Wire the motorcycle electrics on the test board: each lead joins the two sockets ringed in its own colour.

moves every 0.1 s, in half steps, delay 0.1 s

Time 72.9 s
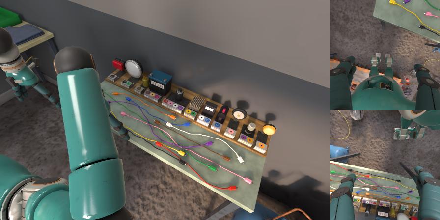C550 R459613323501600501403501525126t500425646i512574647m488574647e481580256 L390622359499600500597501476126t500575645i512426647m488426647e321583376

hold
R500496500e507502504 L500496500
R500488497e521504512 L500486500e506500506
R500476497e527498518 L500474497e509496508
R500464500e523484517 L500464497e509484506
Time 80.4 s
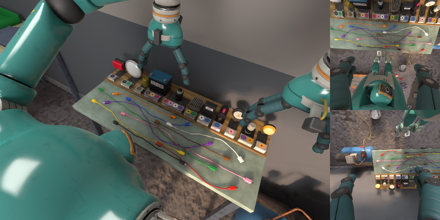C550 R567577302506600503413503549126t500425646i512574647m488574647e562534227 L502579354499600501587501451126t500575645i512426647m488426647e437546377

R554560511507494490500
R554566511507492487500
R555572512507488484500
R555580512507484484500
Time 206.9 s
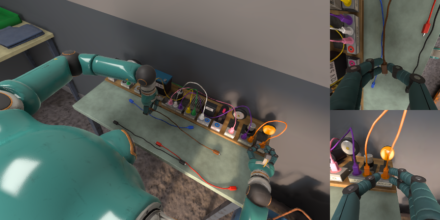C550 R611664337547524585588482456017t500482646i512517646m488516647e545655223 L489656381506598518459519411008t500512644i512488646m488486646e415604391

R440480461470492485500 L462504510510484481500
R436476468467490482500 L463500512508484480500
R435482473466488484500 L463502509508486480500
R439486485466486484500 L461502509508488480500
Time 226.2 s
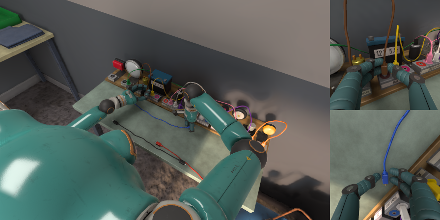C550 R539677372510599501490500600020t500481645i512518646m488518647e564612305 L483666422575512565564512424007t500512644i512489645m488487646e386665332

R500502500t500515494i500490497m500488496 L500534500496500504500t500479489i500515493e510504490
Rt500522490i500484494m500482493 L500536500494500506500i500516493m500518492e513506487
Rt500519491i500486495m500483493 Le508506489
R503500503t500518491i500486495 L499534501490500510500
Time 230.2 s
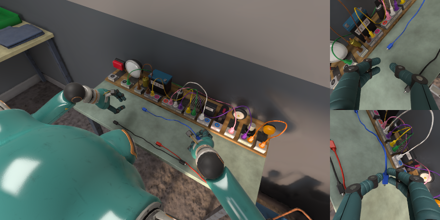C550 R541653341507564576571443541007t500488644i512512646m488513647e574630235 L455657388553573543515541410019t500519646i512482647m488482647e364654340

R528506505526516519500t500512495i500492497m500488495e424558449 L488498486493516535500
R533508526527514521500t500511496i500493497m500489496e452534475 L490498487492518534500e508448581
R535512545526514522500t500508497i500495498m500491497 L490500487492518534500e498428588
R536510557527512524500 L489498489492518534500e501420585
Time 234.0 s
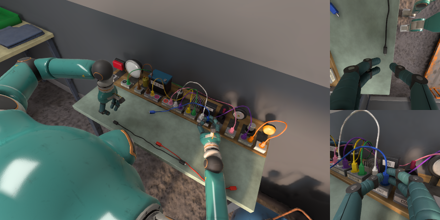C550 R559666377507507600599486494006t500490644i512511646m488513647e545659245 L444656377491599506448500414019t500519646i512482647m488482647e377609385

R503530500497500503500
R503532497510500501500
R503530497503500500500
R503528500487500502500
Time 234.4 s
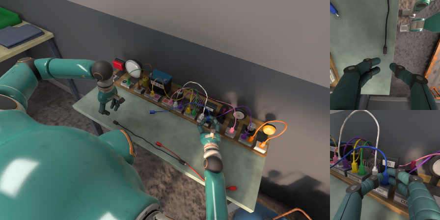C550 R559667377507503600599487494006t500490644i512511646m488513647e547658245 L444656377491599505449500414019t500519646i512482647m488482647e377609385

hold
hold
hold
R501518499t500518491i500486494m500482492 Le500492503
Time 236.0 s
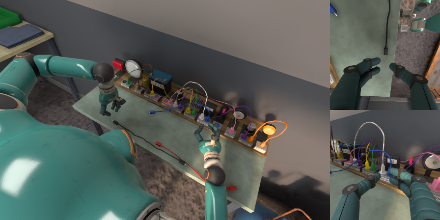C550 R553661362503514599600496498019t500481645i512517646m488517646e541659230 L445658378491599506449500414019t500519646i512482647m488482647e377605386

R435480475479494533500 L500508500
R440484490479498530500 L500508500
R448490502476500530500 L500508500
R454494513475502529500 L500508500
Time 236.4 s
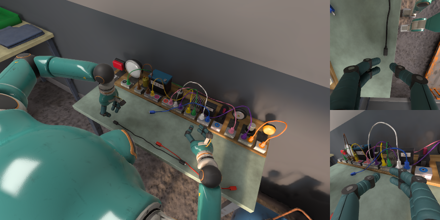C550 R540657357495527596598519500020t500481645i512518647m488518646e532663230 L444660378491599506449500414019t500519646i512482647m488482647e377606386

R458498520474504527500 L500508500
R461500523474506527500 L500508500
R461500526473508524500 L500508500
R461498526472512523500 L500508500
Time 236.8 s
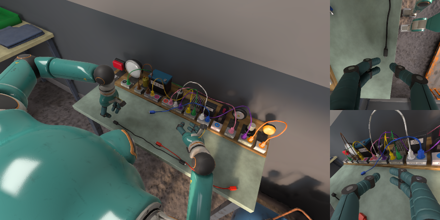C550 R531656360490543590592539491020t500481645i512518647m488518646e527666242 L445661378491599506449500414019t500519646i512482647m488482647e377607386

R461498526471514522500e470504582 L500506500
R461498523471514519500e469500584 L500506500
R459500525471516519500e474494581 L500508500
R461502526471518519500e495486576 L500508500
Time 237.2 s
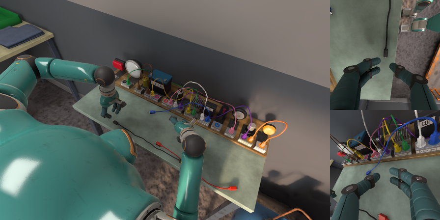C550 R522656365491560580583549473020t500481645i512518647m488518646e521667260 L445662378491599506449500414019t500519646i512482647m488482647e377607386

R461498526472518517500e525478572 L500506500
R462500525471520516500e541472570 L500506500
R465500525472522515500e534468572 L500506500
R462496525472522515500e519466572 L500506500
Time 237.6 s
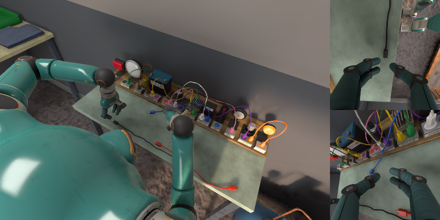C550 R514657370492574567570551451020t500481645i512518647m488518646e524663276 L445664378491599505449500414019t500519646i512482647m488482647e377608386

R461498523472522515500e512464571 L499508499
R461498526473522513500e511460569 L500506500
R462500525473524513500e508458566 L500508500
R462498525473524513500e504454565 L500508500
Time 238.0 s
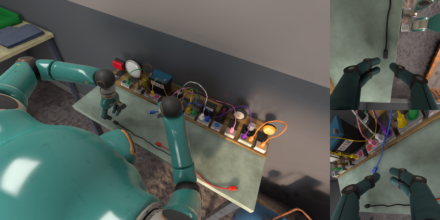C550 R506656375494586552556546430020t500481645i512518647m488518646e527655291 L444665378491599505448500414019t500519646i512482647m488482647e377609385

R462500525473524513500e501452562 L500506500
R462500525473524513500e498450562 L500506500
R464502526472526512500e495450557 L500508500
R465508530473526510500e492448554 L500506500
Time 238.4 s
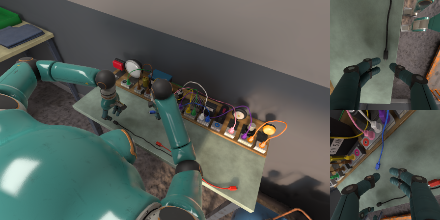C550 R497656380494594534537534414020t500481645i512518647m488518646e528645305 L445667378491599505448500414019t500519646i512482647m488482647e377609385

R468514536473526510500e491446550 L500504500
R474528539473526510500e488446547 L499508499
R479536541475526509500e485444544 L500508500
R488540538476524507500e482446541 L500506500
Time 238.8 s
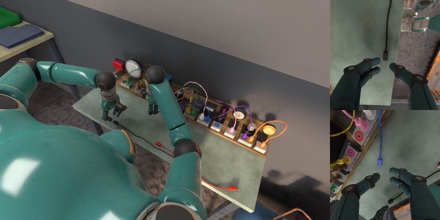C550 R490660387492598516517517403020t500481645i512518647m488518646e525633317 L444668378491599505448500414019t500519646i512482647m488482647e376610385

R498536531477522506500e479450536 L500504500
R502528518483516503500e482468521
R504516510492510500500
R503510503 L500502500
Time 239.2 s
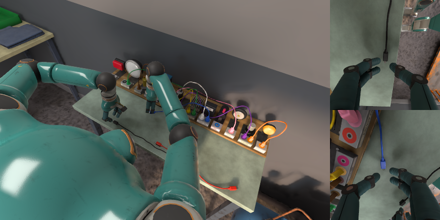C550 R489668394490599500501500400020t500481645i512518647m488518646e520622325 L444669378491599505448500414019t500519646i512482647m488482647e376611385

hold
hold
R500500500
hold
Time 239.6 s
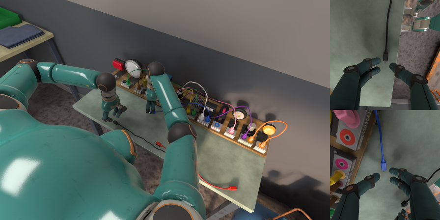C550 R489669394490599500500500400020t500481645i512518647m488518646e520622325 L444669378491599505448500414019t500519646i512482647m488482647e376611385

hold
R507504501500498500500 L506506497
R514510503500496500500 L508512494
R521518504500494500500 L511520491500502500500
R521522504 L513524490
R514526503500498500500 L510528493
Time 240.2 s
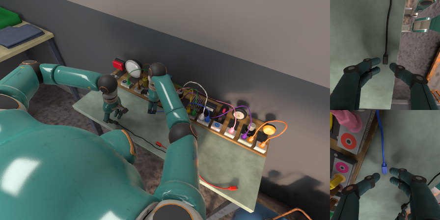C550 R492671395490599499502500400020t500481645i512518647m488518646e521622324 L446672377491599505448500415019t500519646i512482647m488482647e378613385

R507526501500498500500 L503528497
R500522500 L499522499
R500514500 L500514500
R500508500 L500508500
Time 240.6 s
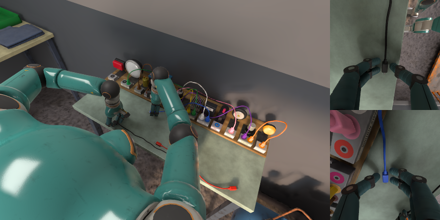C550 R493676395490599499504500400020t500481645i512518647m488518646e521623324 L447677376491599506448500415019t500519646i512483647m488482647e379616384

hold
Li500498501
hold
Ri500501501
Lt500501500
Rt500503500i500499501m500497500 Lt500498500i500501501m500502500
R499504501t500503499i500499500m500498500 Lt500496499i500502500m500504499
R496506501t500507498i500496499m500496499 L500504497t500492497i500505499m500507498
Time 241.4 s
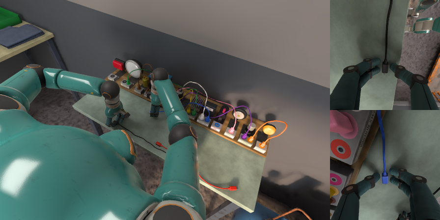C550 R493676395490599499504499400019t500481645i512517646m488518646e521623324 L447677376491599506448500415019t500519645i512483646m488482647e379616384

Rt500509497i500493498m500493498 Lt500489496i500508498m500509497
Rt500509497i500493498
Ri500494499m500494498 Lm500507498
Rt500506498m500494498 Lt500494498
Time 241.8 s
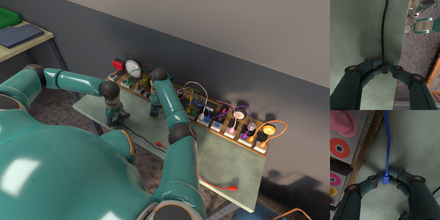C550 R493677395490599499504499400009t500488644i512513645m488514646e521623324 L447678376491599506448500415008t500512643i512487645m488487646e379616384

Ri500495499 Li500505499
Lt500493498
Ri500494499
hold
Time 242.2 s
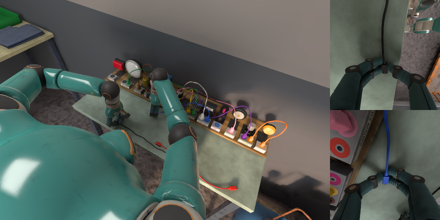C550 R493677395490599499504499400008t500488644i512513645m488514645e521623324 L447678376491599506448500415008t500512644i512487645m488487646e379616384

R500502500t500508497i500493499m500492498 L500500500t500491496i500507498m500509497
R500494500t500510496i500492498m500491497 L500492500t500489495i500509497m500510496
R500480500t500511495i500491497 L499478501m500511496
R501454493503498500500t500509496i500493497 L497454503501498499500t500493497i500506498m500507497
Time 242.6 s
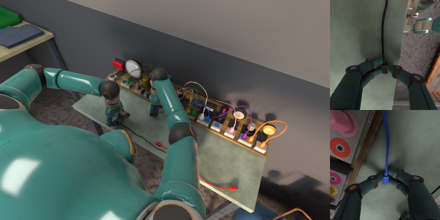C550 R493676395490599499504499400007t500488644i512512645m488513646e521623324 L447676376491599505448500415007t500512644i512488645m488487646e379616384

R503432483506494500500t500507497i500495498m500493498 L493436504506494497500
R511424466513488498500e566496481 L486428512511488491500
R522428452518482496500t500508497i500494498e597488472 L476432519515482487500
R539446443521476493500t500510496i500493497m500492497e608484460 L469448526518478484500
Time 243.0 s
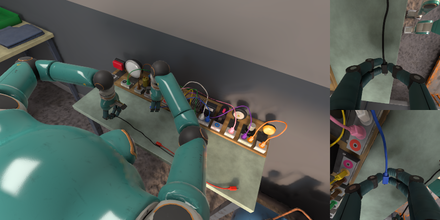C550 R495661390491599507510507401008t500488644i512512645m488513646e529623322 L445662378496599511454508412007t500512644i512488645m488487646e376609385

R552468441520476491500t500511495i500491497m500490496e607486450 L461468532520476483500
R561484445520476491500t500512495e595494442 L459484536521476481500
R564496451521476490500 L459496536520476480500
R566500455522476488500t500510496i500493497m500491497 L459498536520476480500
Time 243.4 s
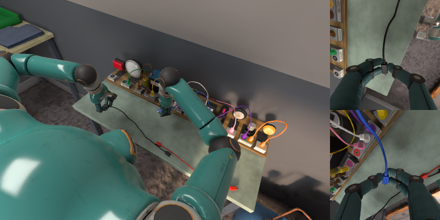C550 R506655378495598521529522407007t500488644i512511645m488513646e552620312 L437656385505596526472527408007t500512644i512488645m488487646e362600381

R567498457521476487500t500507497i500494498m500493498 L459498536518478479500
R560498461518478487500 L462498530515480479500e439480451
R553498465517480488500t500508497 L466500529514482480500e443512447
R555500467517482488500 L465500530514482480500e445526441
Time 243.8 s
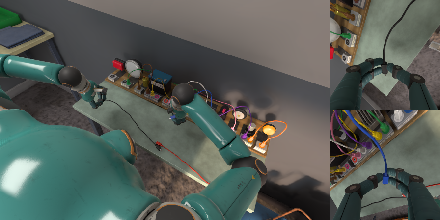C550 R521654369500593538548533419007t500488644i512512646m488513646e569621293 L429656393516590541494542410007t500512644i512488645m488487646e345595368

R562498462520480486500 L458498535517480477500e447502437
R566500458521478484500 L455500535518478476500
R569500455521478481500 L457500536517478474500
R570498457521480481500 L458500535515480473500
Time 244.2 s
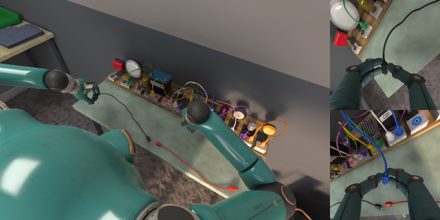C550 R534654362503587550562538432008t500488644i512512646m488513646e577620278 L421655400523581553514551415007t500512644i512488645m488487646e337593358

R569500458520480480500e525486394 L459500533514482472500e465480447
R567500459520480480500 L459500536514484472500
R567500459521482478500 L460502539512484470500e461572423
R567498465519482477500 L462504547514482469500e472610417
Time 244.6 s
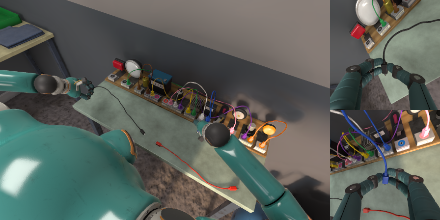C550 R548653353506577563577536448008t500488644i512512646m488513646e583616255 L413654408532569564535554424007t500512644i512488645m488487646e329589347

R565502476518482476500 L475506557514482469500t500492497m500508497e492620434
R558506492521484476500 L494506567514486469500t500493497e518626456
R548508508521484476500 L514508572512488467500e538632473
R536510521519486474500 L526512568509488467500t500492497e558634484
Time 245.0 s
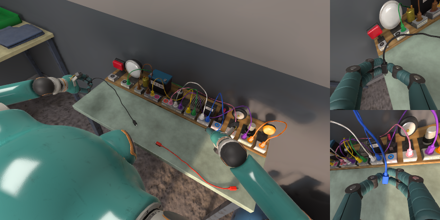C550 R561654349510566575589528464008t500488644i512512646m488513646e584608238 L410655421539554574556550434007t500512644i512488645m488487646e327613333

R523510528519486474500 L535510565511488466500t500490496i500507497m500509497e575630489
R517514531518486473500 L539512563511490466500t500489495i500508497m500510496e586618492
R516514538518488473500e477566503 L540514565511492466500t500488495i500509497m500511496e593604499
R513514544518488473500e458602503 L539514563511492466500t500490496i500508498m500509497e598586503
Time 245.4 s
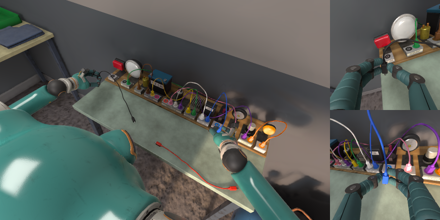C550 R567655357513550586597511478008t500488644i512512646m488513646e581617236 L419657438545535582574537444007t500512644i512488645m488487646e347645331

R515518548518490473500t500509496i500493498m500492497e436626508 L536518560509492465500t500492497i500506498m500508497e595572506
R515512548519492471500t500508497i500494498e424622515 L532512556509494465500t500490496i500508497m500510497e585552510
R511516544517492471500t500510496i500493497m500491497e421608521 L528518546509496467500t500492497i500507498m500509497e565534513
R508512538515494476500t500511495i500491497m500490496e434578522 L520512536508496472500i500506498m500508497e543518514
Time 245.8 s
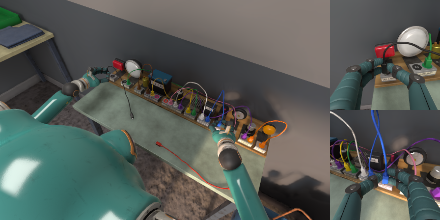C550 R570658366515537591599496485007t500488644i512511646m488513646e570637238 L425660449548519585583522448007t500512644i512488646m488487646e362655333

R503510525510496484500t500509497i500494498m500492498e458546518 L512508522504498482500e523508511
R502502513506498491500m500493497e479522510 L506502511503498491500e510502507
Re492508503 Le503500503
Rt500509496i500493498m500492497
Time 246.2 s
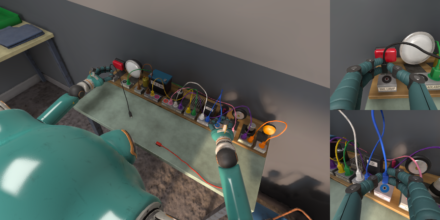C550 R570659371516530594598487487007t500488645i512511646m488513646e561648242 L427661454548510587586513450007t500512644i512488646m488487646e368658335

hold
R500502500 L500502500
hold
hold
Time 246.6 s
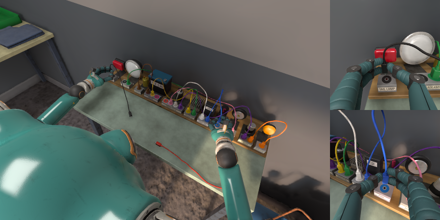C550 R571659371516530594598487487007t500488645i512511646m488513646e560648242 L427661454548511587586514451007t500512644i512488646m488487646e368658335

hold
hold
hold
R501504501500500503500 L500502500
R503510500502500507500e492506500 L501504499503500500500
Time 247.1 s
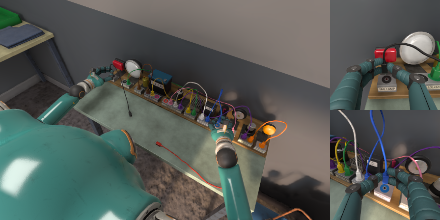C550 R571659371516530594598487487007t500488645i512511646m488513646e560648242 L427661454548511587586514451007t500512644i512488646m488487646e368658335

R503514500502500507500e487512499 L501506499507500498500
R501516499501500504500e487512499 L501508499508500500500
R500520500e486512500 L501512499506500500500
R500520500e484512502 L501510499504500499500
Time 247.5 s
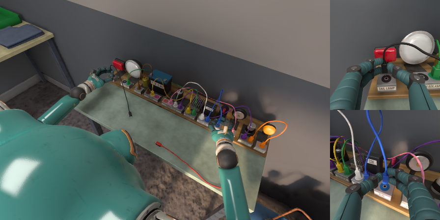C550 R571662371515530594599491487007t500488645i512511646m488513646e559650242 L428662453548507587586515451007t500512644i512488646m488487646e368658335

R500518500e486512500 L500518500
R500516500t500510496i500492497m500491497e487512502 L500522500
Rt500511495i500491496m500490496 L501518501
R501512499t500513495i500490496m500489496 L501514501
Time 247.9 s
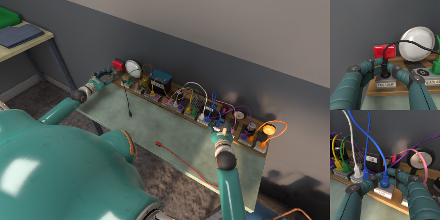C550 R571665372515529595599491487007t500488645i512512646m488513646e556652242 L428665453548505587586516451007t500512644i512488646m488487646e368658335

Rt500513494m500488495 Lt500490496i500507497m500509497
Ri500489496m500488496 L500510500t500489495i500509496m500511496
Lt500487494i500510496m500512495
R500510500
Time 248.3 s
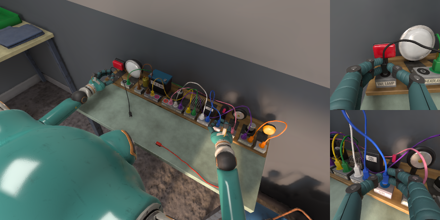C550 R571665371515529595599491487007t500489645i512511646m488513646e555652242 L428666453549504587586516451007t500512644i512488646m488487646e368658335

R500512500t500516492i500487494m500486494 L500510500t500485493i500512495m500514494
R500524500496500501500t500521489i500483492m500482492e489508503 L500522500496500501500t500480490i500516493m500518492
R500536500493502502500m500481492e482514504 L500534500494500503500t500479489m500519492
R500538500t500521489i500482492e482514504 L500536500493500504500i500517493
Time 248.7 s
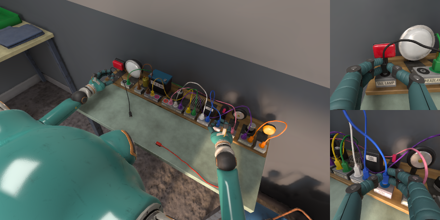C550 R571665371515529595599491487006t500489644i512511646m488513646e555653242 L428666453549504587586516451006t500511644i512488646m488487646e368658335

R501532501493500502500e486512503 L500534500
R503530503487500504500e493508507 L501528501487500507500m500519491
R501530504483500506500e497504511 L501528501485500507500i500518492
R501532501496500501500 L500530500496500501500
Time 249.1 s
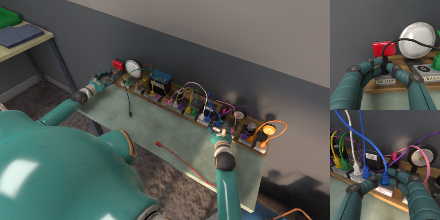C550 R571666371515530594599491487006t500489644i512511646m488513646e552655243 L428668453548506587586516451006t500511644i512487646m488487647e368657336

R500534497508502500500 L497532497508500494500
R501532499501502501500e476518496 L497532497501500499500
R501530501489500503500e486510506 L499528499490500504500
Re494504506 L499528499487500504500
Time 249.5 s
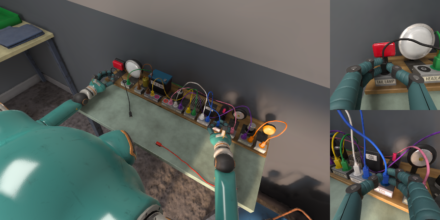C550 R571666371515526595599491487006t500489644i512511646m488513646e549657243 L428668453549501587586517452006t500510644i512487646m488487647e368657336

hold
L499530499492500503500
hold
hold
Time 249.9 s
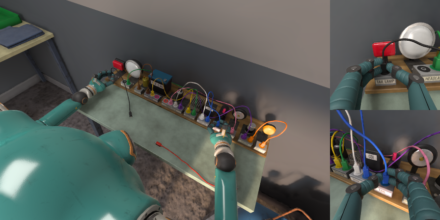C550 R571666371515529595599491487006t500489644i512511646m488513646e548657243 L428668453549504587586516451006t500510644i512487646m488487647e368657336

L499522499494500503500t500481490i500517493m500518492
L499514499496500501500t500483492i500515494m500517493
L500510500t500484492i500514494m500516493
L500504500497500500500t500485493i500513495m500515494
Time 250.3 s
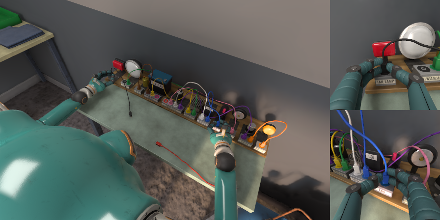C550 R571666371515529595599491487006t500489644i512511646m488513646e548657243 L428667453549505587586516451006t500511644i512488646m488487647e368657336

L500502500t500486493m500514494
L500500500500500500500i500512495
L500498500t500486494
Lt500487494m500513495
L500496500
Li500511496
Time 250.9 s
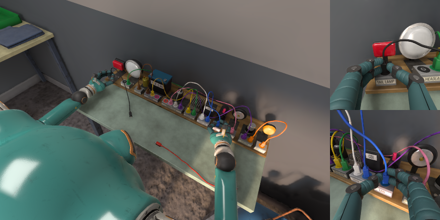C550 R571666371515529595599491487006t500489644i512511646m488513646e548657243 L428667453549505587586516451006t500511645i512488646m488487647e367657336

hold
hold
R500518500t500519490i500485493m500483493 L500500500
R500508500t500518491i500486494m500484493
